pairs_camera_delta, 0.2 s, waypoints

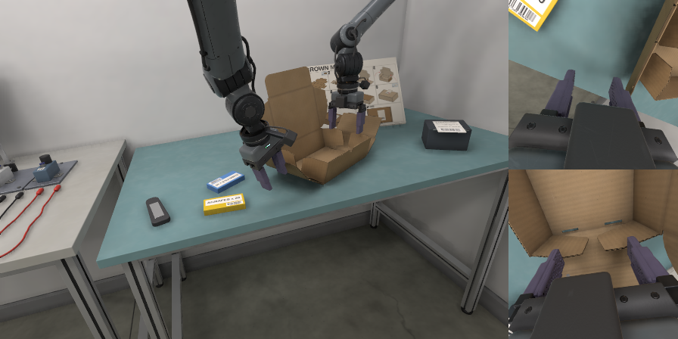R 321 -149 977, 9 90 43, -68 -26 69, 94. L 50 19 709, 34 73 59, 65 -64 41, 52. Base. Camera 408, -10 -90 -43

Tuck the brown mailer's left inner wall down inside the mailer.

R: position x=+2 y=+5 z=+1 rotation rx=-0.2 ry=+0.1 rz=-0.4 | L: position x=+12 y=-2 z=+10 rotation rx=+0.2 ry=+0.0 rz=-0.2 | base forward=+0 left=+0 turn_left=+0.0
